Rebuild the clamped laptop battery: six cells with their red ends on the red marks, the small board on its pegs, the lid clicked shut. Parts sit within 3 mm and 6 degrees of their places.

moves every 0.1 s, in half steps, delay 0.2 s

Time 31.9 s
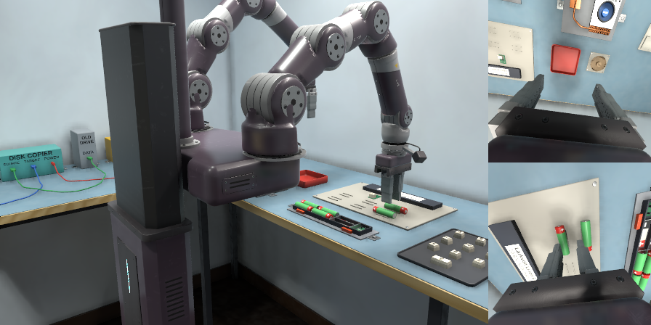C514 R604597530499600500417500444029e574483507 L552551614499600500445500584094e505460576

hold
hold
R498514499
R498528499500498500500
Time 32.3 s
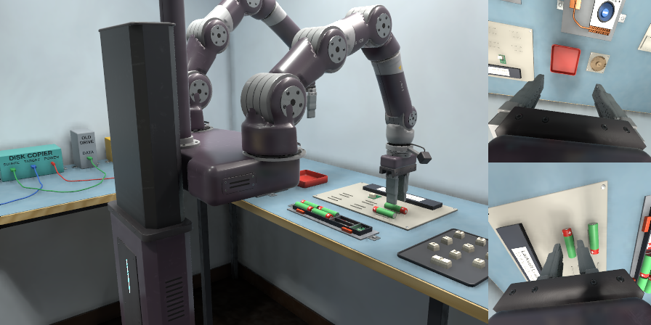C514 R607598530500600500417500444029e575484507 L552551614499600500445500584094e505460576

R498526499
R498514499
R498504499
hold
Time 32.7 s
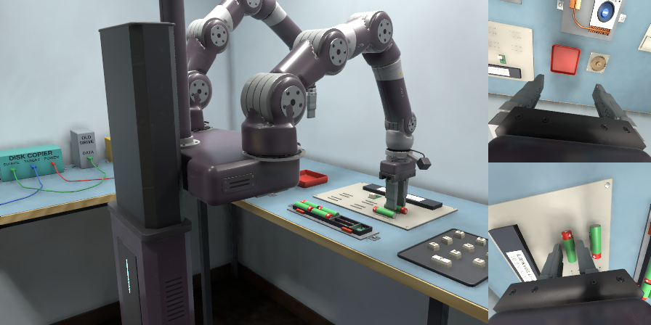C514 R607603530500600500417500444029e576488508 L552551614499600500445500584094e505460576

hold
R498498499500500500485
hold
hold
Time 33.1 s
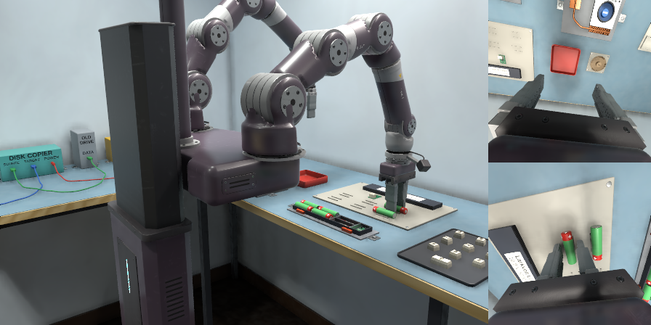C514 R607603530500600500417500444029e576488508 L552551614499600500445500584094e505460576

hold
R493490496
R486474492500500500495
R469464482
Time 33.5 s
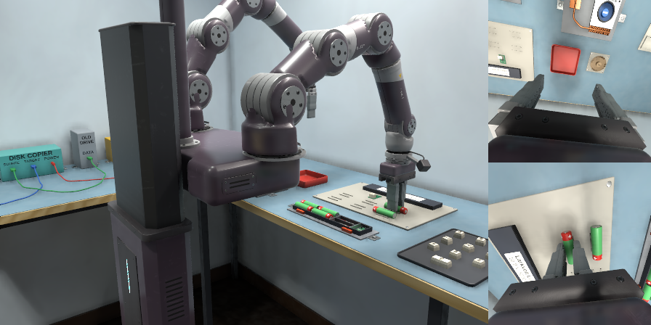C514 R607603530500600500417500444017e576488508 L552551614499600500445500584094e505460576

R442464468
R422472459
R410482452
R406492447
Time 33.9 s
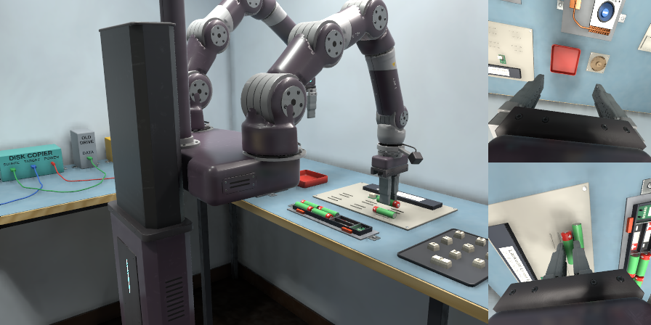C514 R598597526501600500417501444017e572480506 L552551614499600500445500584094e505460576

R406498447
R408502451
R415508452
R428510460e492500509 Le502504501
